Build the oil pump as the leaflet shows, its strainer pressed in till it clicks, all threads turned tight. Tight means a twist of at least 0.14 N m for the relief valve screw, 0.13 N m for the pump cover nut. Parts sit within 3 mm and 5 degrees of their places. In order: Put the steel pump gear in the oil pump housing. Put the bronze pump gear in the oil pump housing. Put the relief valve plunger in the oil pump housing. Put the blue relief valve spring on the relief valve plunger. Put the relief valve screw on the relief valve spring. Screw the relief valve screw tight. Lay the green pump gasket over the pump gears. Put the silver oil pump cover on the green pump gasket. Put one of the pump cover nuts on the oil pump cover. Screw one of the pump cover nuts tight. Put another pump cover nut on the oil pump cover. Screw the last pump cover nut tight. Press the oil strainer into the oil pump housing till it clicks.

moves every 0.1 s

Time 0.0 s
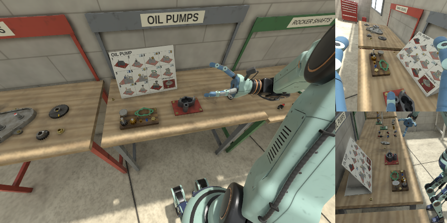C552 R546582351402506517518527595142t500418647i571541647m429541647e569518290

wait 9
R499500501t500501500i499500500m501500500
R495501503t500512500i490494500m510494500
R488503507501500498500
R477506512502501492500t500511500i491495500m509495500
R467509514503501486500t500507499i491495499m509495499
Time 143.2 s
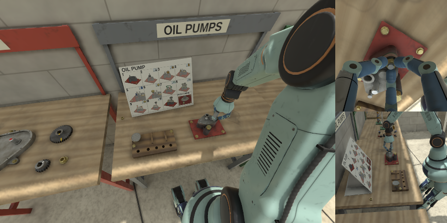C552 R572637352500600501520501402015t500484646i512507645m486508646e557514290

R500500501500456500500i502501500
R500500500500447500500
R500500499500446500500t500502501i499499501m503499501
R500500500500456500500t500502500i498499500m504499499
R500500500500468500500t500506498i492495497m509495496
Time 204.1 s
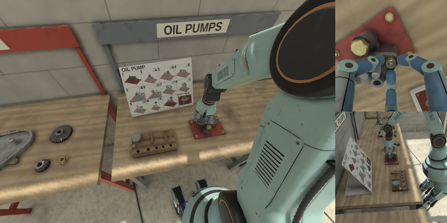C552 R549637347500600500427499569027t500478647i518510647m482510647e551512285

R500500500500456500500t500505499i495497498m505497498
R500500500500468500500t500505500i496498500m504498500
R500500500500482500500t500503499i497498499m503498499
R500500500500497500500t500506497i492496496m508496496
R500500500500512500500t500502499i498499499m502499499
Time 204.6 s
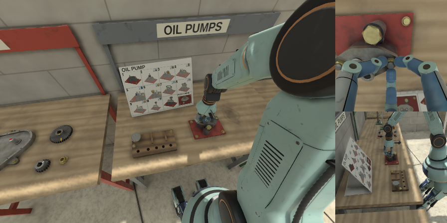C552 R549637347499600500408499539013t500485645i512507645m488507645e551512285

R500500500500524500500t500505498i494497497m506496497
R500500500500539500500t500507497i490495495m509494495
R500500500500550500500
R500500500500554500500t500508496i489494494m510493494
R500500500500552500500t500506497i491496495m508494495
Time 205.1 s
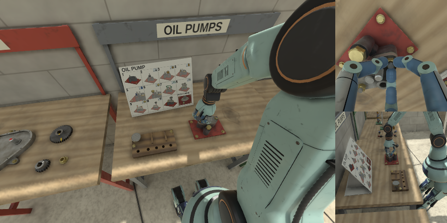C552 R549637347500600500457500590011t500486645i512506645m489507645e551512285

R500500500500533500500t500503499i496499498m503497498
Ri497499499m502498499
Ri498499499m503499499
Rt500502499i497498498m504498498
R500500500500500500500t500503499i496497498m505497498
Ri494497497m506497497
Rt500504498i493496496m507496496
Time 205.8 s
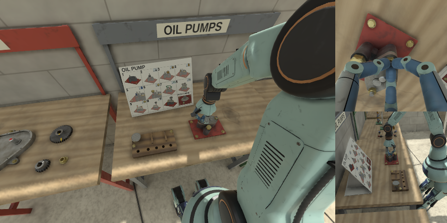C552 R549636347500600501485499599005t500490643i509505644m491505644e551512285

Rt500504498m508496495
Ri492495495m509496495
R500501500500499500500t500501500i495497497m506497497
R500502499500497500500t500495502i502501500m499502500
R500502499500481500500t500490503i508505502m493505502
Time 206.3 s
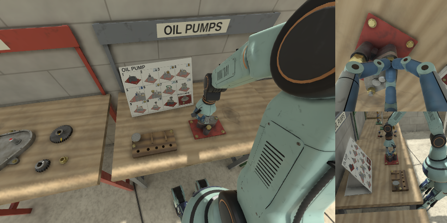C552 R549636347500600501483499598005t500490643i509505644m490505644e551512285

R500502499499460500500t500488504i510505503m491506503
R500502500500448500500t500488504m490506503
R500501501500445500500t500501501i500499502m496503502
R500500500500453500500t500504499i497498499m503498499
R500500500500464500500t500504499i498499500m502499500
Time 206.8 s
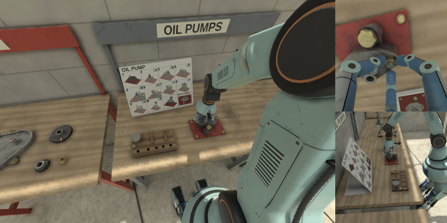C552 R549637347500600500411499546020t500482646i515508646m483510647e551512285

R500500500500480500500t500504500i497499500m505497500
R500500500500494500500t500502499i497499499m503499499
R500500500500509500500t500507497i490495495m509495495
R500500500500522500500t500512494i485491491m514492491
R500500500500536500500t500510496i488493494m511493494
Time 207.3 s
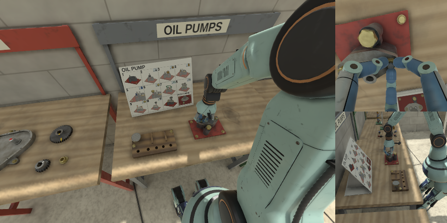C552 R549637347500600500416499555008t500487645i510506644m490506643e551512285

R500500501500548500500t500506498i493496497m504497498
R500502500500555500500t500500501i497498499m502499500
R501502500500555500500i496498498m503499499
R500502500500537500500t500498501i498499499m501500500
R500502500500512500500t500493502i503502501m496502501
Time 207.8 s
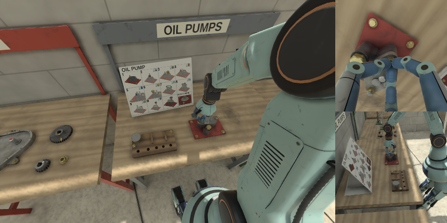C552 R549636347500600500482500598005t500490644i509505644m491506644e551512285

R500502500500484500500t500489503i508505502m492504503
R500502499500461500500t500488503i509506502m491505503
R500502499500449500500t500489503i508505502
R500501500500446500500t500502501i498499501m502499501
R500500500500453500500t500504499i496498499m504498499
